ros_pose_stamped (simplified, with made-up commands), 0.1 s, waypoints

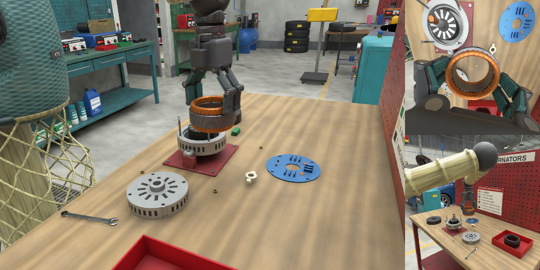R 760 -331 209, 0 -1 -100, 81 -59 1, 99. Camera 802 -954 424, -10 90 -42, 100 9 -4
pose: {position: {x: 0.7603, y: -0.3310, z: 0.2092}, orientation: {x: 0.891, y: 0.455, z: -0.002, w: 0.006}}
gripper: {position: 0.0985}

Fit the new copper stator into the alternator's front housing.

pose: {position: {x: 0.7512, y: -0.3028, z: 0.2215}, orientation: {x: 0.890, y: 0.456, z: -0.004, w: 0.002}}
gripper: {position: 0.0817}
